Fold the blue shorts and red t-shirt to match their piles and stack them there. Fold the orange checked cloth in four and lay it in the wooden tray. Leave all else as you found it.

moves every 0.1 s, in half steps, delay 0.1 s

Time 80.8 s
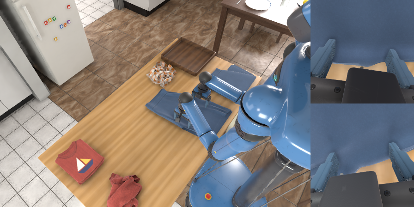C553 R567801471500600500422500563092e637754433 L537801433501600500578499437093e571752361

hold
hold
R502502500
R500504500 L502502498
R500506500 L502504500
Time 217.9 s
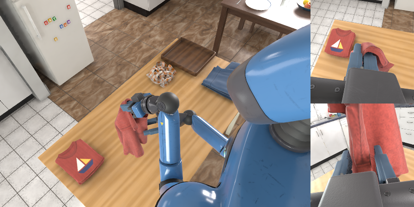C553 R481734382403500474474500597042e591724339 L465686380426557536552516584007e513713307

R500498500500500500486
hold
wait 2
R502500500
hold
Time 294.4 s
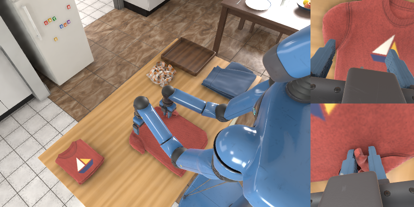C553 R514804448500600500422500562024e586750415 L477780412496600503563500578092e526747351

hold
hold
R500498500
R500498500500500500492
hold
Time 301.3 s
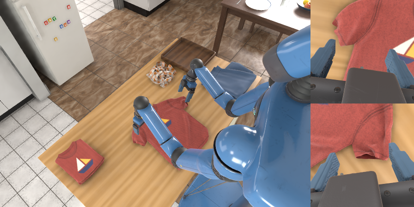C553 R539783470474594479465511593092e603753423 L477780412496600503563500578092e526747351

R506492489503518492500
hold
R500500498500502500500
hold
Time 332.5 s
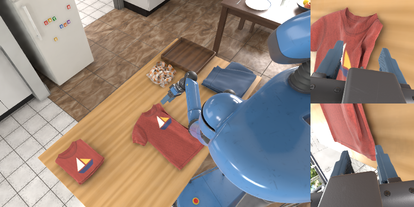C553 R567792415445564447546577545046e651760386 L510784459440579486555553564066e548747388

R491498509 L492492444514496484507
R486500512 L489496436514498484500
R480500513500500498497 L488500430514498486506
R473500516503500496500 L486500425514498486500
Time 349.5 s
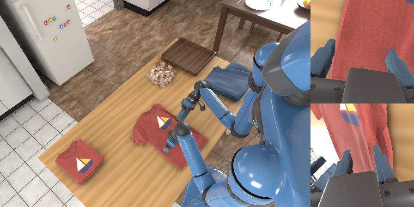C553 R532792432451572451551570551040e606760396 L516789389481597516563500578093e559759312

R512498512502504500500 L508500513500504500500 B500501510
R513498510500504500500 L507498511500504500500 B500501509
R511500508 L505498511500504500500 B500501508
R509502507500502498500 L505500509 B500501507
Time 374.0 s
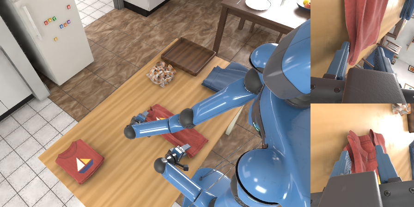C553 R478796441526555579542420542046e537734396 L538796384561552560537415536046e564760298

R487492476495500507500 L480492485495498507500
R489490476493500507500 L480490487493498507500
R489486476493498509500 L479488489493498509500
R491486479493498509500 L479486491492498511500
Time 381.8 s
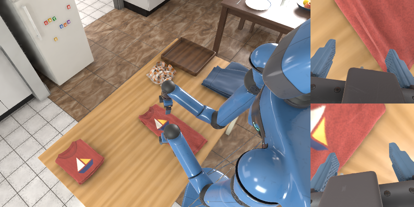C553 R512786453496598518481482596092e581757408 L515786392500596528600498505092e556758313

R525504483496476499500 L482500516490526513500
R523504481496476499500 L483502518490526511500
R523506479496476499500 L485504520488528510500
R525508479494476499500 L484506524489528508500
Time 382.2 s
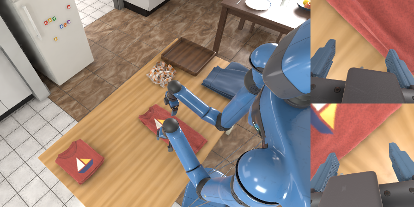C553 R518787449494599513463485592092e587759406 L511787396496598521598508484092e553756319

R525508477494476497500 L484508526489528507500
R525510477494478497500 L486510526487528504500
R523510477496478497500 L486512524488528502500
R523512479497478495500 L488512525488528500500
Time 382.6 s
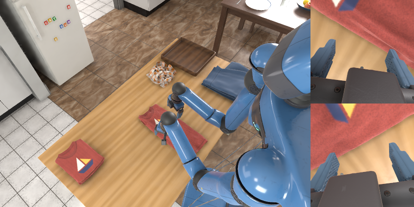C553 R524789444493599508446490584092e592760403 L508789402494599512592510462092e549752328

R521514479495478493500 L490514525490528501500
R519522479495480493500 L491520523490528499500
R517528480495482493500 L493528521491526495500
R512528484495486493500 L495526518493520495500
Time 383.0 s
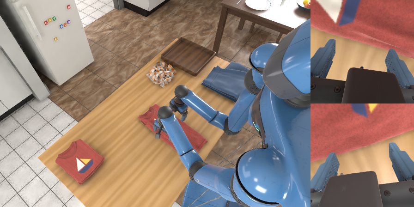C553 R528792439496600504432495574092e597760400 L506792407497600504581505442092e545748336

R508522489495490493500 L496520512494514497500
R505512495 L499512506498508498500
L500504502
hold
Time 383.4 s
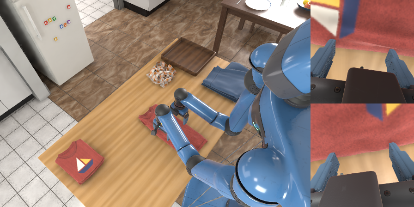C553 R530797437500600500427500568092e598760400 L505797410500600500574500432092e543745340

R500498498500500500500
R500500500 L500500500
R500510500 L502510498
R500518498 L502518498
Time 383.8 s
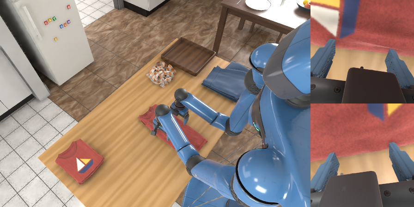C553 R531797437500600500427500568092e598760399 L505797410500600500574500432092e543745340

R501522496 L502522498
R501520496 L504520499
R500512498 L502512498
L500504498
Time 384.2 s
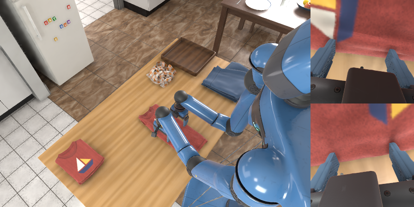C553 R531802436500600500427500568092e599760399 L505802410500600500574500432092e543745339

hold
hold
hold
R500502500 L502502500
R500506500 L502504500
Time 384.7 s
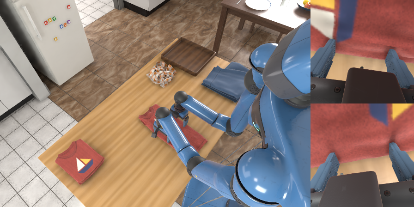C553 R531802436500600500427500568092e599760399 L505802410500600500574500432092e543745339

R500508500 L500504500
R500508500
R500508498 L500502500
R500508498498498500495 L500504500500500502496
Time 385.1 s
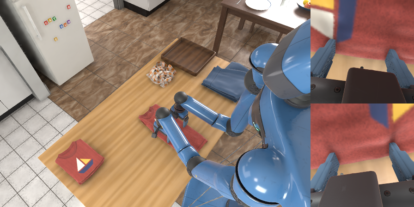C553 R530804436500600500427500568092e599760399 L506803410500600500574500432092e543745339

R502508500 L500506500
R502508500
R500508498500500498500 L500504500
hold
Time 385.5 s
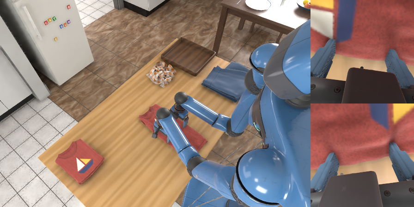C553 R530804436499600500426499567092e600760399 L506804410499600500574501432092e544745339

L500504500
R502508500498500498494 L500506500500500498493
hold
hold
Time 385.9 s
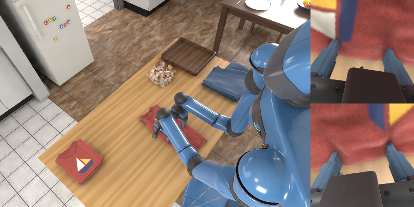C553 R530804436499600501426499568082e600760399 L506804410500600500574500432081e544745339

L498506500
R502510498498500498493 L498506500498500500494
hold
R502508498498500498494 L500506500500500500494
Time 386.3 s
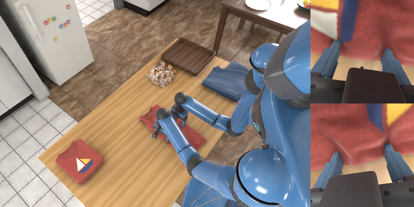C553 R530805436499600501426499568076e600760399 L506804410500600500574500432075e543745339

hold
R502510500498500498494 L500506500500500500494
L500508500
R502508500498500498494 L500508500498500500494
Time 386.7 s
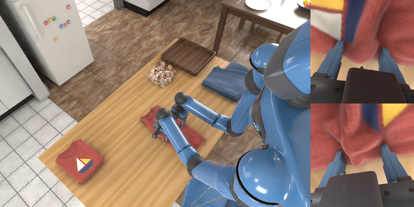C553 R530805436499600500426499568064e600760399 L506805410500600501574500432064e543745339

hold
R502510500501500496493 L498506500500500500493
hold
R502508498498500498494 L500508500500500500495
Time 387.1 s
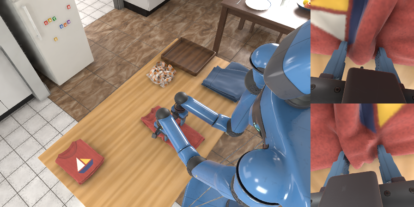C553 R530805436499600501426499568052e600760399 L506805410500600500574500432052e543745339

hold
R502510500498500498494 L500508498498500500493
hold
R502508498498500498493 L500508500500500500494
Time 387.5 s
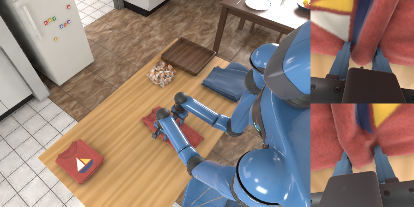C553 R530804436499600500426499568041e600760399 L506805410500600500574500432040e543745339

hold
R502510500500500498494 L500506500498500500494
hold
R502508498498500498494 L500508500500500500493
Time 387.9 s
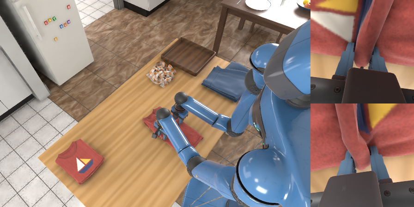C553 R530804436499600500426499568029e600760398 L506804410500600500574500432029e543745340

hold
R500510500498500498493 L498508498500500500494
hold
R502508500500500498493 L500506498498500500493
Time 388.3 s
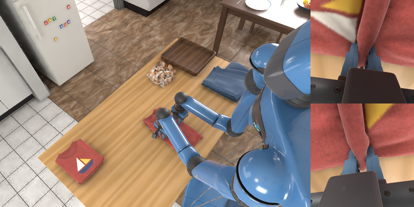C553 R530804436499600500426499568017e600760399 L506805410500600501574501432018e544745339

hold
R502510498499500496496 L500508500498500500495
L500508498
R502508498500500498495 L500508498500500500495
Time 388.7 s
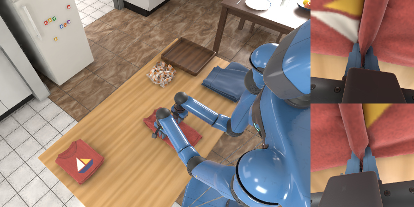C553 R530804436500600500426500568010e599760399 L505804410499600500574501432010e543745340

R502508498500500498495 L500508498500500500495
hold
R502510500
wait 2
R502508500
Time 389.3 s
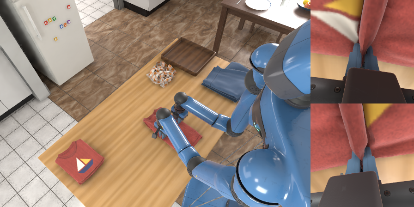C553 R530804436500600500426500568008e599760399 L506804410499600501574501432009e544745339

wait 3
R500496500500502500500 L500496498
R500482500 L498482498500502500500
R498464502504500503500 L496464501502502502500
R495448503505500507500 L495448503505500505500
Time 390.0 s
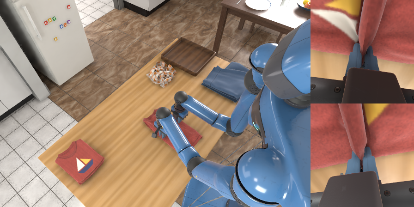C553 R530802436499600501427499568008e599760399 L505802410499600501573501432009e544746339

R495442503507502509500 L493442503507500507500
R493442507509502509500 L491442505507500509500
R489446508509500509500 L489444508509500509500
R486446512509500509500 L486446512509500509500
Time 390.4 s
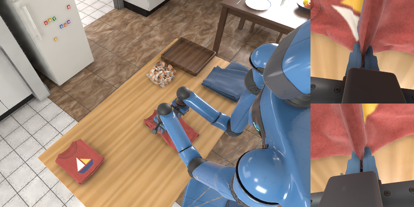C553 R529789438493600507428490568008e599760399 L504789411493600506573509432009e544746338

R484446514511500510500 L484446512510500512500
R484446514510500512500 L484444514510500512500
R482448512512500514500 L484446514510500512500
R480448513512500514500 L482446514510500514500
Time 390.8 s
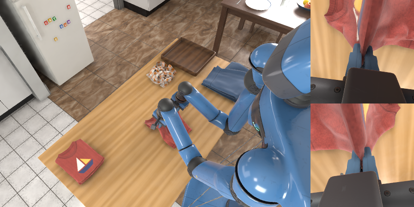C553 R525777441484598514429479567008e596760400 L500776414485598514572521433009e544746339

R476446515512498514500 L478446511512498516500
R474446514512498514500 L476446513514498514500
R470446512512496514500 L472448510512498514500
R468448510512496514500 L471450508512496514500
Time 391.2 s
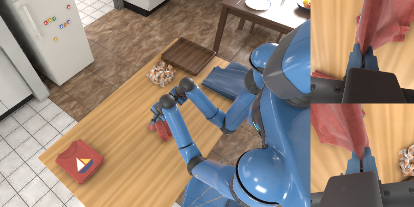C553 R520765444474594523431466563008e592760402 L495764417475594523569534437009e544745340

R469452508512496512500 L471452504512496514500
R467458503510496512500 L472458498510496512500
R464462495508496511500 L469462492509496509500
R459464488509496509500 L464464485509494509500
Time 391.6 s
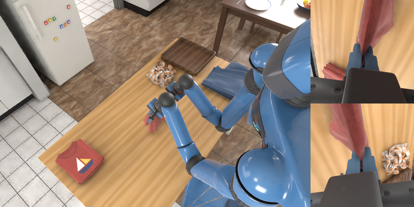C553 R512754445465589529432455558008e585759405 L489754417465589529568545442008e542744340

R452466481509494509500 L459466476507494509500
R449468475507494509500 L454470469507494509500
R450472469505494509500 L454472465505494507500
R452476467503494507500 L457476464503494507500
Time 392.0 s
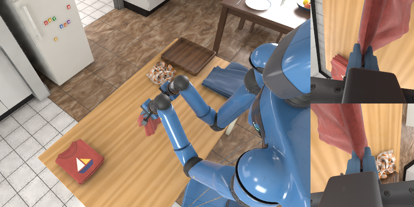C553 R502747440459585533433447553008e578757405 L479747411458585532567553448008e539744339

R454482465503494505500 L461482462503494505500
R458486466502494502500 L465488461502494502500
R460488466502492502500 L467488459502494502500
R460490466502492502500 L467490459502494502500
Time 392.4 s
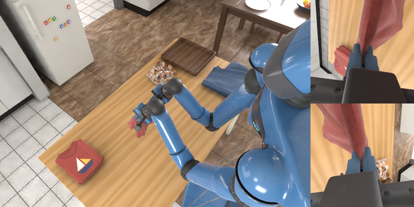C553 R492743432455583532432445549008e570755404 L470743403455583532568555452008e536745336

R461492464500494502500 L469492459500494500500
R459490462500494502500 L468492457500494500500
R459492462502494500500 L466492457500492502500
R459492462502494502500 L466492457500492502500
